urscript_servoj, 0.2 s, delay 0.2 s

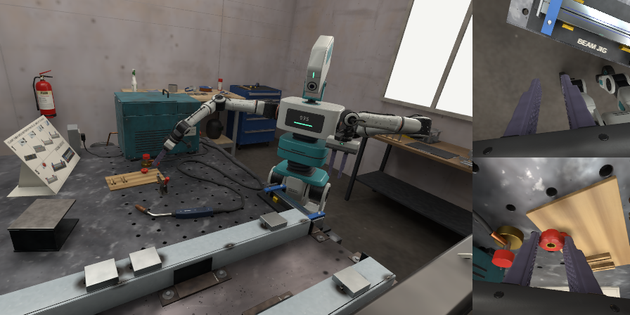R joints 97 65 -121 66 68 -54 -102, 556 -666 73, 30 -48 -83, 88 48 4, 36. L joints 123 58 -107 123 111 -91 -118, 359 241 229, 0 1 -100, -1 -100 -1, 31. Torso joints 397. Base. Camera 1529 366 719, -81 -44 -39, -51 85 10
servoj([1.6907, 1.1283, -2.1047, 1.1553, 1.1808, -0.9475, -1.7828]) # right
rq_move(182) # right
servoj([2.1528, 1.0206, -1.8625, 2.1482, 1.9286, -1.5946, -2.0619]) # left
rq_move(194) # left
set_torso([0.397])
set_base([0.000, 0.000, 0.0000])

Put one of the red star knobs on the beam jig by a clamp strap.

servoj([1.7750, 1.1429, -2.0220, 1.3738, 1.2778, -1.2296, -1.3533]) # right
rq_move(220) # right
servoj([2.1544, 1.0210, -1.8611, 2.1471, 1.9309, -1.5963, -2.0627]) # left
set_base([0.000, 0.000, -0.0001])
